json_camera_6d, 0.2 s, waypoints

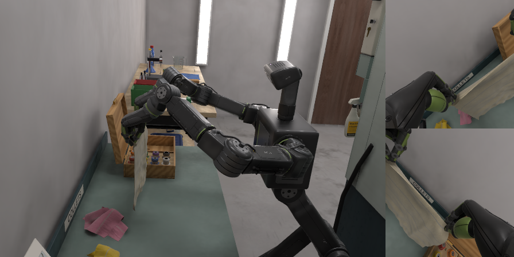R -207 -29 1440, -14 93 33, -95 -4 -29, 0, tips 15 43 125, 24 51 126, 5 45 124, -10 43 56, -22 42 51. L -209 44 1204, -15 90 40, 98 18 -5, 0, tips 15 -42 124, 23 -45 124, 6 -46 125, -10 -43 56, -22 -42 51. Base. Camera 792, 7 -94 -35
{"right": {"position": [-0.207, -0.029, 1.440], "rotation": [0.261, 0.361, -0.895, -0.955, -0.040, -0.295], "gripper": 0.000, "thumb": [0.015, 0.043, 0.125], "index": [0.024, 0.051, 0.126], "middle": [0.005, 0.045, 0.124], "ring": [-0.010, 0.043, 0.056], "little": [-0.022, 0.042, 0.051]}, "left": {"position": [-0.209, 0.044, 1.204], "rotation": [0.118, -0.388, 0.914, 0.982, 0.183, -0.049], "gripper": 0.000, "thumb": [0.015, -0.042, 0.124], "index": [0.023, -0.045, 0.124], "middle": [0.006, -0.046, 0.125], "ring": [-0.010, -0.043, 0.056], "little": [-0.022, -0.042, 0.051]}, "base": [0.000, 0.000, 0.000]}

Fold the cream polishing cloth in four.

{"right": {"position": [-0.213, -0.029, 1.438], "rotation": [0.261, 0.361, -0.895, -0.955, -0.042, -0.295], "gripper": 0.000, "thumb": [0.019, 0.076, 0.108], "index": [0.019, 0.033, 0.117], "middle": [0.004, 0.033, 0.116], "ring": [-0.010, 0.042, 0.056], "little": [-0.021, 0.041, 0.051]}, "left": {"position": [-0.216, 0.045, 1.204], "rotation": [0.117, -0.386, 0.915, 0.984, 0.172, -0.053], "gripper": 0.000, "thumb": [0.019, -0.073, 0.107], "index": [0.018, -0.032, 0.117], "middle": [0.004, -0.031, 0.115], "ring": [-0.011, -0.043, 0.056], "little": [-0.022, -0.042, 0.051]}, "base": [0.000, 0.000, 0.000]}
